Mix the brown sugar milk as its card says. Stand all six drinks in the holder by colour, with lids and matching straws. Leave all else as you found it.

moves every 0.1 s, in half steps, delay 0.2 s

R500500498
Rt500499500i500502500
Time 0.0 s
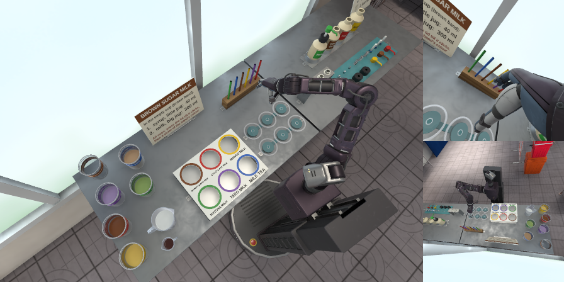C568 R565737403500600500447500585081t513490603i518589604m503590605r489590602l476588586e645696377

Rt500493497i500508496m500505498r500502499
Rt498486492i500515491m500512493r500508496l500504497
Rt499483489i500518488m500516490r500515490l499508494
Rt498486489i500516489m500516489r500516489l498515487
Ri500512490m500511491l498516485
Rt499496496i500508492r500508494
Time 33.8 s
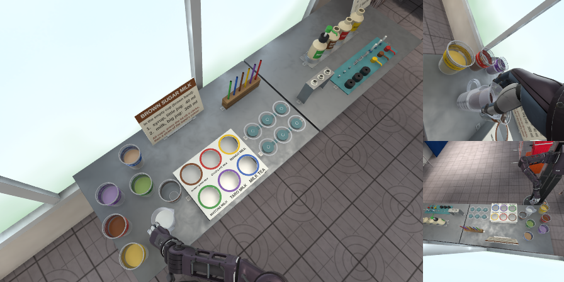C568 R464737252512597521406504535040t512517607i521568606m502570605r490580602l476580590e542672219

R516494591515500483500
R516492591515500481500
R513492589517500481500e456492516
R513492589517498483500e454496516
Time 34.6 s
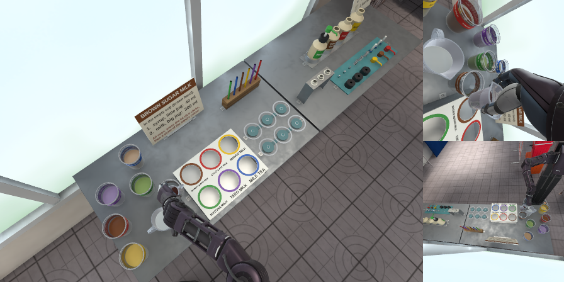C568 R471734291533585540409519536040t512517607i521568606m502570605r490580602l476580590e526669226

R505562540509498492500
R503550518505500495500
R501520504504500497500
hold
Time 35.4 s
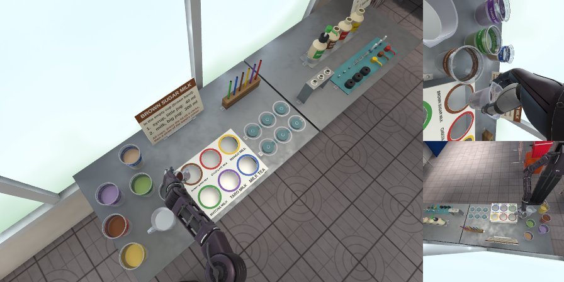C568 R474744306542578547411525538040t512517607i521568606m502570605r490580602l476580590e515678229

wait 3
R494500491507500491500
R489502486513500481500e492500501
R485502482518500477500e494510501
R487502482519500478500e496512501
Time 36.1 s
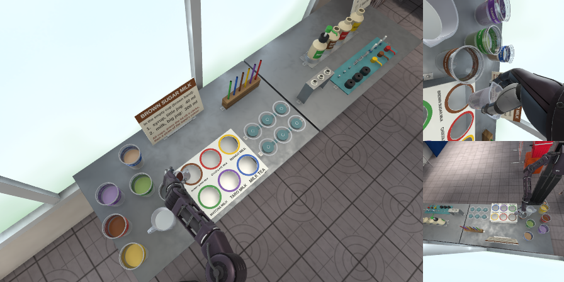C568 R474744305543576548411526538040t512517607i521568606m502570605r490580602l476580590e514677229

R487502482519500478500e488508502
R487504484518500477500e482506501
R490510488520500476500
R492516491520498476500
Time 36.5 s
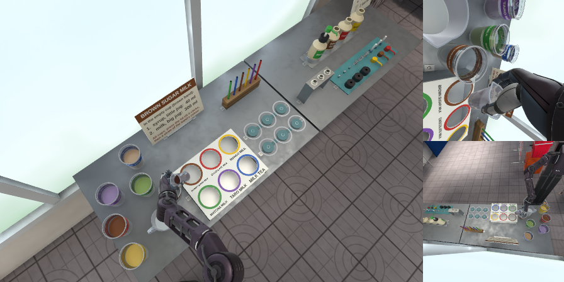C568 R471744303554562557416534542040t512517607i521568606m502570605r490580602l476580590e513679229

R495514493519498478500
R495512495517500481500e482532501
R497508494515502483500
R497508494513500483500
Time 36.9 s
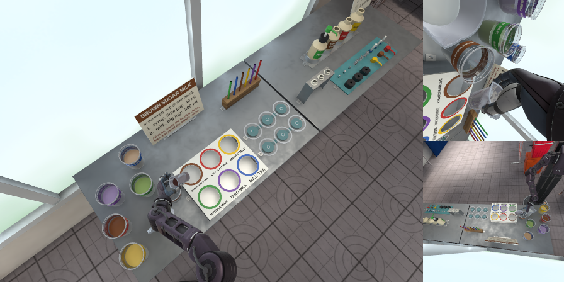C568 R470746301562545564422541547040t512517607i521568606m502570605r490580602l476580590e508682230

R495506495513500483500
R495506495514500485500
R497506494512500486500
R497506494512500486500
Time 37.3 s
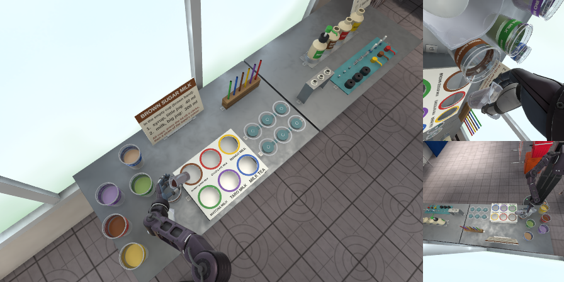C568 R470748301567531568427545551040t512517607i521568606m502570605r490580602l476580590e505687230

R497506494513500483500e485526496
R495506493513500483500
R497506492514500485500
R495502495514500485500
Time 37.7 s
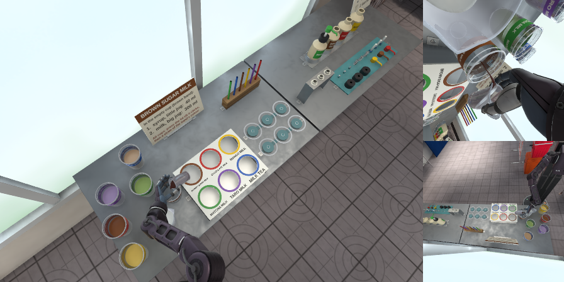C568 R469749301569518570432548555040t512517607i521568606m502570605r490580602l476580590e501690229

R495500495514500485500
R495500495512500486500
R497500494508500490500
hold
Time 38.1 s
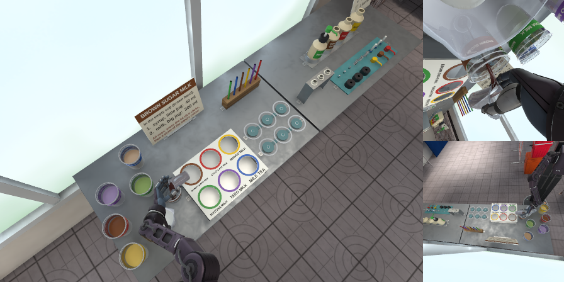C568 R468750300571505571437549560040t512517607i521568606m502570605r490580602l476580590e497694229

hold
hold
hold
hold
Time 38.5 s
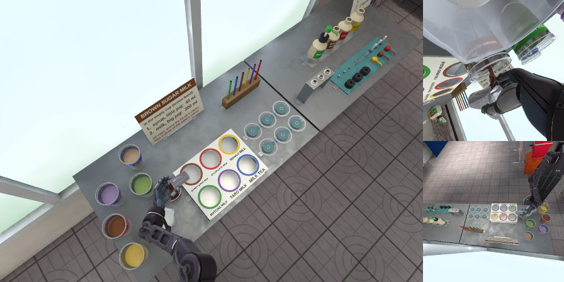C568 R468750300571499571439550562040t512517607i521568606m502570605r490580602l476580590e496695228

hold
hold
hold
hold
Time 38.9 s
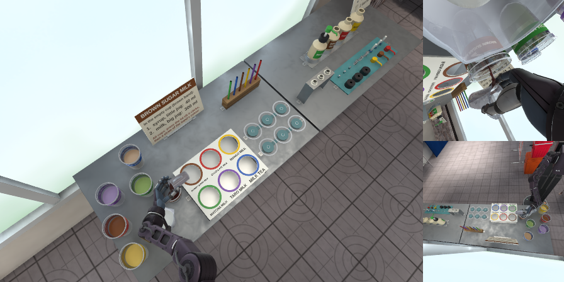C568 R468750300571499571439550562040t512517607i521568606m502570605r490580602l476580590e496695228

hold
R500492498493500505500
R502490500484498511500
R504488501477500518500
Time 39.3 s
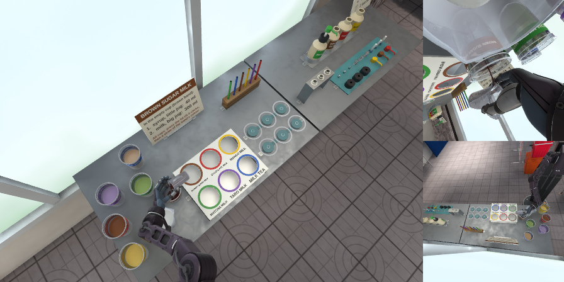C568 R468750300571499571439550562040t512517607i521568606m502570605r490580602l476580590e496695228

R506492501476500525500
R507488503476500526500
R507486503477500528500
R505482503477500528500
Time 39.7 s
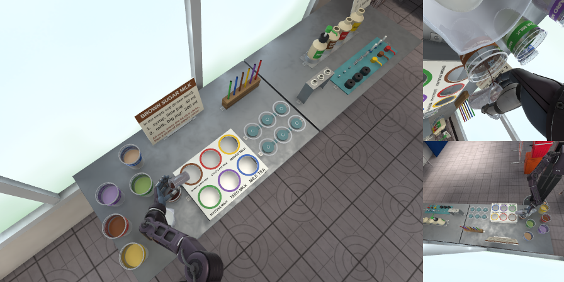C568 R469749300569517570433550554040t512517607i521568606m502570605r490580602l476580590e501691229

R504476499477500528500
R499448484482500523500
R496424466485500519500
R492434441483500519500
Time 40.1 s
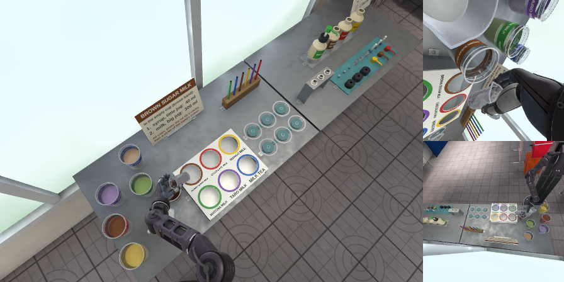C568 R470747301564542565423545546040t512517607i521568606m502570605r490580602l476580590e509686230

R492460420478502524500e555462488
R490482410475502529500
R490490408473502531500
R490494408475502531500
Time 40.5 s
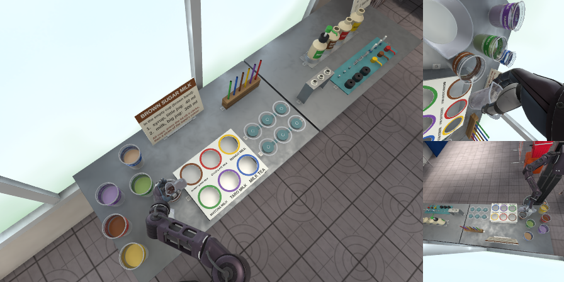C568 R469736291556559559417538541040t512517607i521568606m502570605r490580602l476580590e520678228

R490498408475502529500
R490500408473502529500
R490500410473502529500
R490500410473502529500
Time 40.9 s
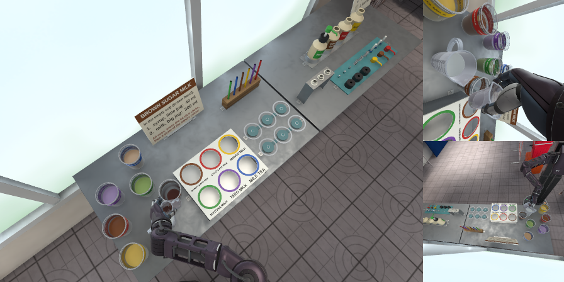C568 R466735272541578546410526536040t512517607i521568606m502570605r490580602l476580590e530677225

R490504408475500529500e547504478
R491522414475500529500
R493546422476502526500
R495574446483502517500
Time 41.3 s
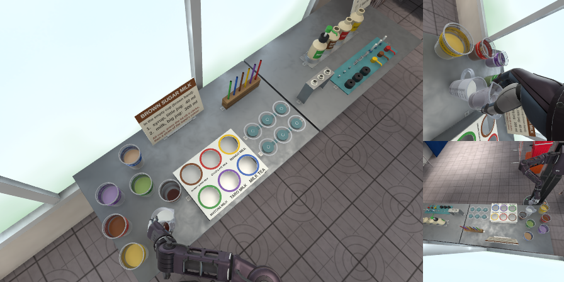C568 R464735254524592531406513533040t512517607i521568606m502570605r490580602l476580590e540678221

R495594470492500510500
R496606489
R497608494
R499608496
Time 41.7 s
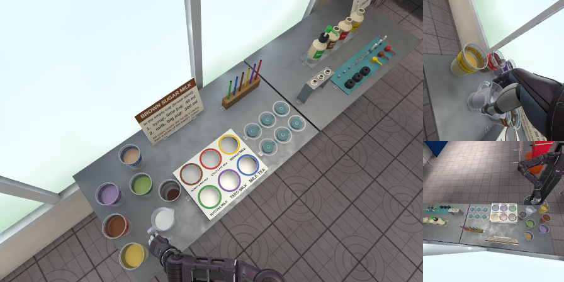C568 R463749243511597519405504532040t512517607i521568606m502570605r490580602l476580590e543686219

R500602498e480552499
R500584498e480540499
R500562498
R500542498
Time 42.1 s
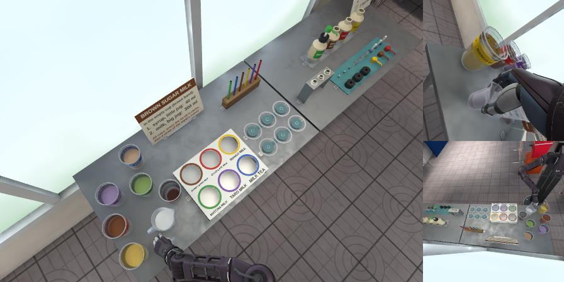C568 R462770242511598519405504532040t512517607i521568606m502570605r490580602l476580590e539697220

R500530498
hold
R498504498
hold
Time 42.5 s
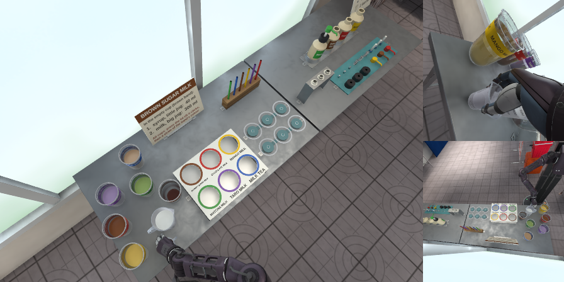C568 R462781242511598519405504532040t512517607i521568606m502570605r490580602l476580590e537702219

hold
hold
hold
hold
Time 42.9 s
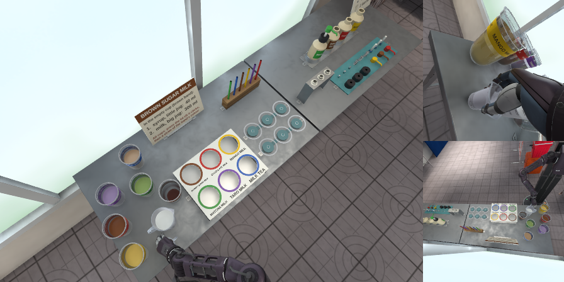C568 R462781242511598519405504532040t512517607i521568606m502570605r490580602l476580590e537703219

hold
hold
R500500498
hold
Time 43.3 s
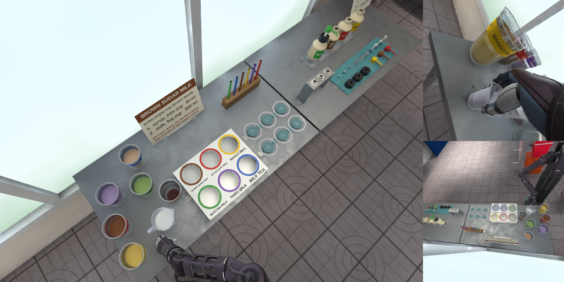C568 R462781242511598519405504532040t512517607i521568606m502570605r490580602l476580590e537703219

hold
hold
hold
hold
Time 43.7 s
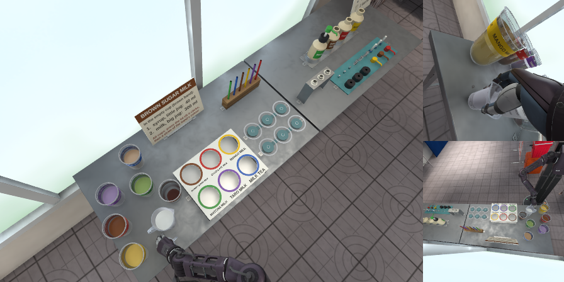C568 R462781242511598519405504532040t512517607i521568606m502570605r490580602l476580590e537703219

hold
hold
hold
hold
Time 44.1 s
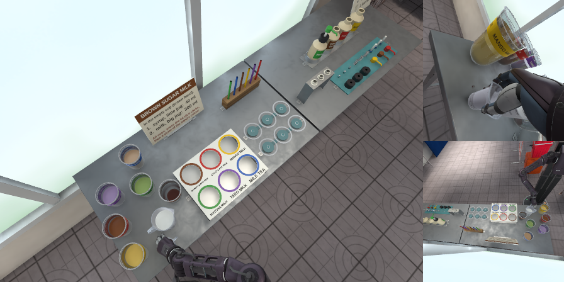C568 R462781242511598519405504532040t512517607i521568606m502570605r490580602l476580590e537703219

hold
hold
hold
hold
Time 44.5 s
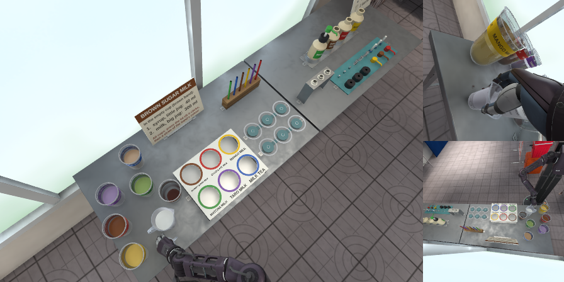C568 R462781242511598519405504532040t512517607i521568606m502570605r490580602l476580590e537703219

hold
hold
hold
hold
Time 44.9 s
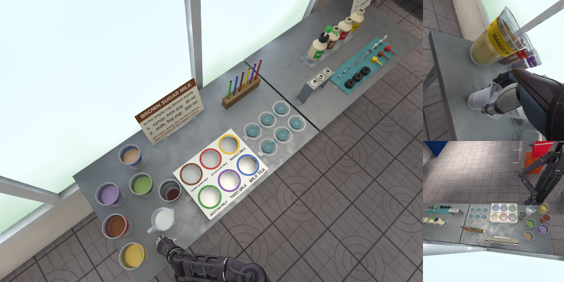C568 R462781242511598519405504532040t512517607i521568606m502570605r490580602l476580590e537703219

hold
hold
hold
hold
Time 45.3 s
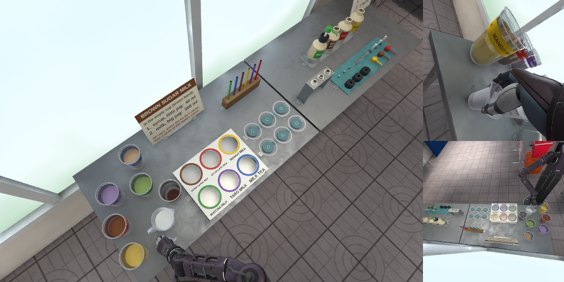C568 R462781242511598519405504532040t512517607i521568606m502570605r490580602l476580590e537703219

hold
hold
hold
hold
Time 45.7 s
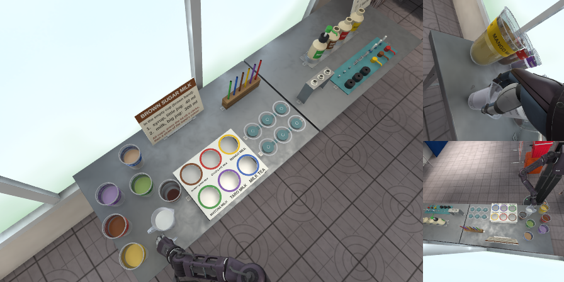C568 R462781242511598519405504532040t512517607i521568606m502570605r490580602l476580590e537703219

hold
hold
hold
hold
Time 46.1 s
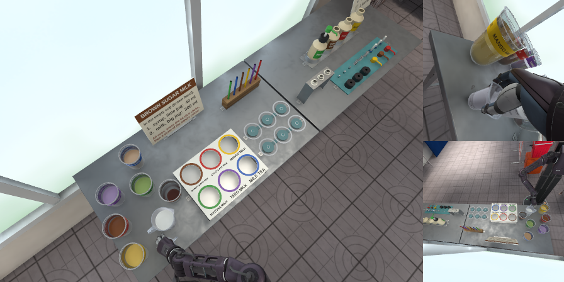C568 R462781242511598519405504532040t512517607i521568606m502570605r490580602l476580590e537703219

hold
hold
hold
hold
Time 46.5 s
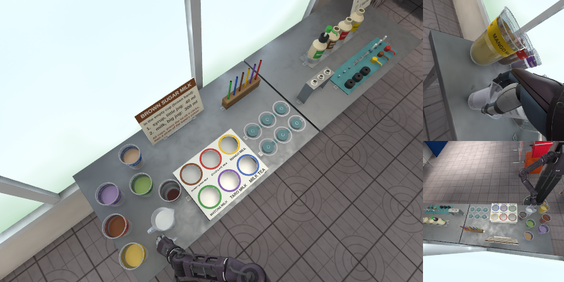C568 R462781242511598519405504532040t512517607i521568606m502570605r490580602l476580590e537703219

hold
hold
R500482498
R500462498
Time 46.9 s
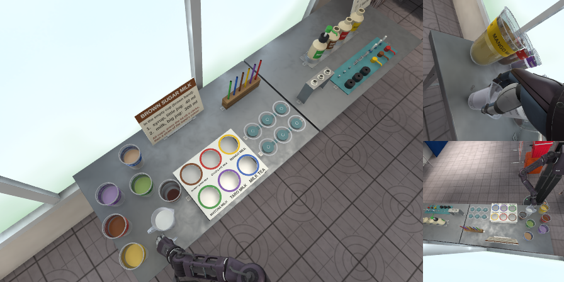C568 R462781242511598519405504532040t512517607i521568606m502570605r490580602l476580590e537703219

R498434500
R500414498
R498402498
R500402498
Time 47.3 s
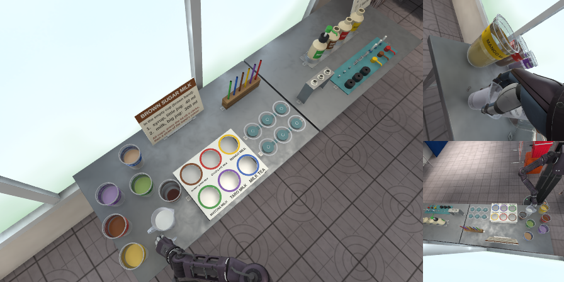C568 R462775242511598519405504532040t512517607i521568606m502570605r490580602l476580590e538699219

R498402498e514442500
R498402500e512446498
R500404514502498498500
R503414530505496495500
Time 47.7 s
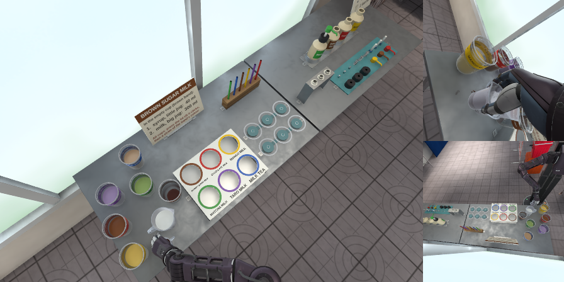C568 R462755242510598519405504532040t512517607i521568606m502570605r490580602l476580590e542689219

R506436556510494490500
R509458576514492487500
R509476588516490485500
R510488592518488485500
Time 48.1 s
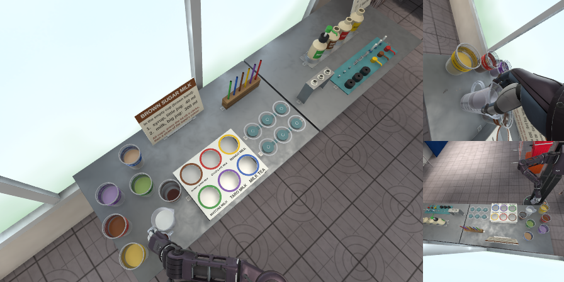C568 R463738248513596523405506530040t512517607i521568606m502570605r490580602l476580590e544680219

R510492594518488485500
R510494592518488485500e466488516
R512492591518488485500
R512492591518488485500
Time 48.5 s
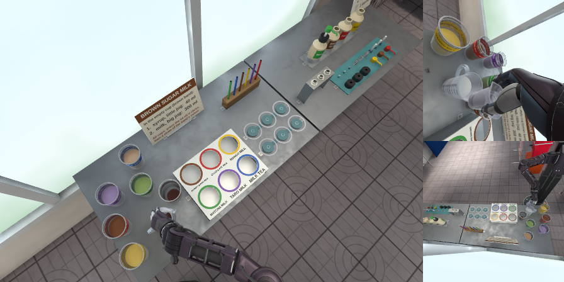C568 R466735267521592534404513523040t512517607i521568606m502570605r490580602l476580590e539678222

R512494591518488485500
R512494591518488485500
R512502591520488484500
R510514583518490485500
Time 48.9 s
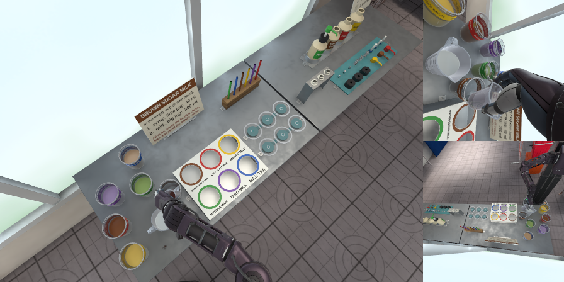C568 R469733287526585546404521517040t512517607i521568606m502570605r490580602l476580590e531677225

R507544566514492487500
R505564542509494492500
R503550518506496497500
R503520504
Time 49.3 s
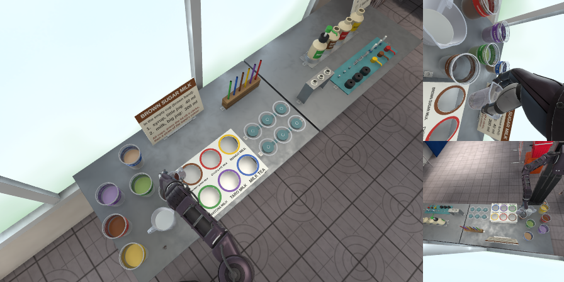C568 R471737304531576557405528513040t512517607i521568606m502570605r490580602l476580590e520681228

hold
hold
hold
R495504493511502492500
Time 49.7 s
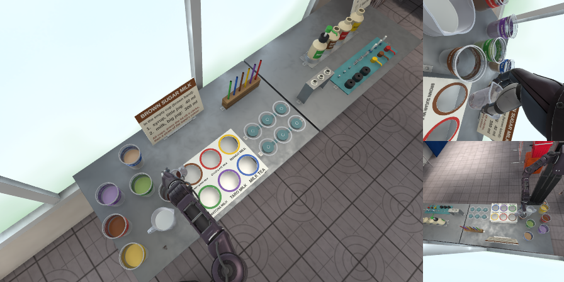C568 R472743307531575559405529512040t512517607i521568606m502570605r490580602l476580590e518686229

R492508489520502486500
R489510486526500485500e504488499
R491510483526500485500
R491510483526500485500
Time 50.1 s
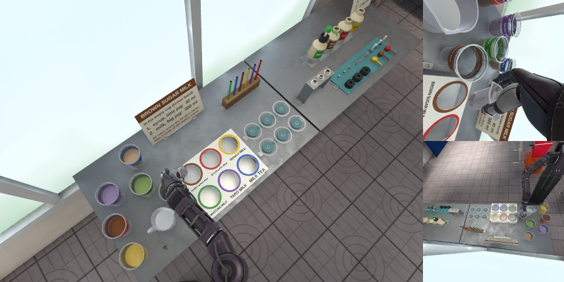C568 R471744307534569564407533515040t512517607i521568606m502570605r490580602l476580590e518685229

R491512485524502486500
R492512487526500483500
R490510488526500483500
R492510487526500485500
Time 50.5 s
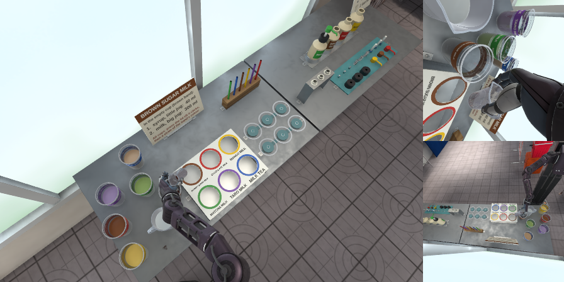C568 R470746304541553574410539521040t512517607i521568606m502570605r490580602l476580590e518686228

R492510487526502485500
R494510489526500483500
R495508493524500484500
R497508492520500486500
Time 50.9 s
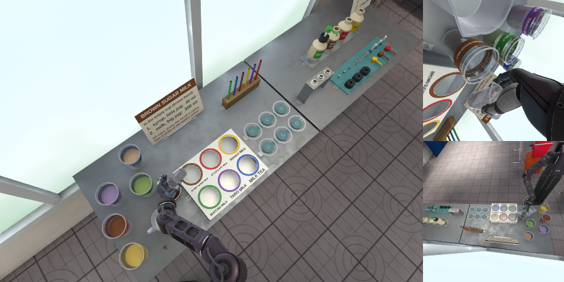C568 R468748303546535582415544529040t512517607i521568606m502570605r490580602l476580590e517691228

R497506494518500489500
R497506492516500489500
R497504494514500489500
R497504494514500489500
